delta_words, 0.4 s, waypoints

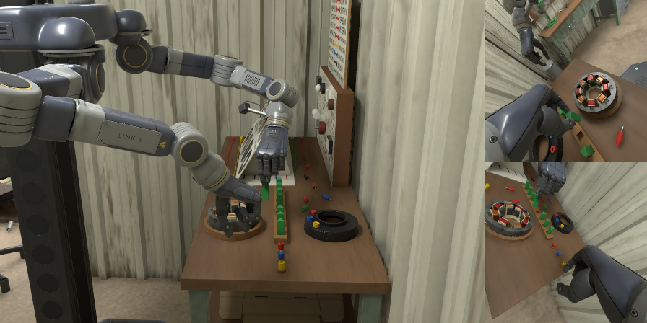R -16 464 904, 0 100 0, 85 0 53, 13, tips 15 27 124, 15 67 126, 6 43 74, -10 40 66, -21 39 60. L 56 467 1179, 1 100 0, 31 0 95, 3, tips 15 -33 124, 16 -58 126, 7 -44 65, -10 -41 57, -22 -41 52. Base. Camera 583, 0 33 94, 100 1 0

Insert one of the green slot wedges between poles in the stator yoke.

R right 0 close 1t500500500i500500500m500499499r500500500l500500500 L left 100 up 6 near 40 cw 41 close 3t501493498i501508497m500499499r499498498l500499499 B500500500
